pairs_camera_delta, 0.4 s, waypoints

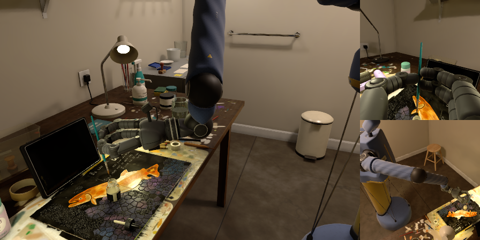R -210 57 702, -98 17 -3, -10 -40 91, 0, tips 0 -13 158, 15 9 159, -15 9 159. Camera 521, -1 -92 -40

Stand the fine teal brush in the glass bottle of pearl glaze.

position x=+4 y=+18 z=+9 rotation rx=-0.4 ry=+0.1 rz=-0.2 thumb thumb_x=+0 thumb_y=+1 thumb_z=-1 index index_x=+0 index_y=-1 index_z=-1 middle middle_x=+0 middle_y=-1 middle_z=-1
